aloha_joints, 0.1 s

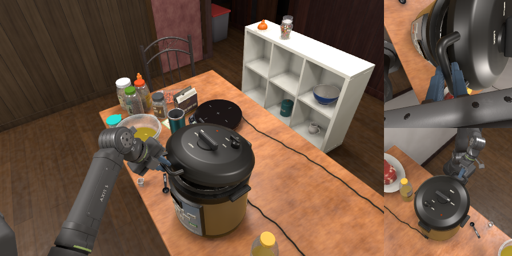R joints -49 -18 94 -21 80 131, 291 190 444, 52 6 -85, 85 10 52, 15. Camera 149 -377 1115, 31 68 -67, 88 -47 -8
[-0.849, -0.318, 1.638, -0.362, 1.405, 2.282, 0.14]

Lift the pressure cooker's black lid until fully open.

[-0.826, -0.281, 1.504, -0.389, 1.436, 2.243, 0.10]
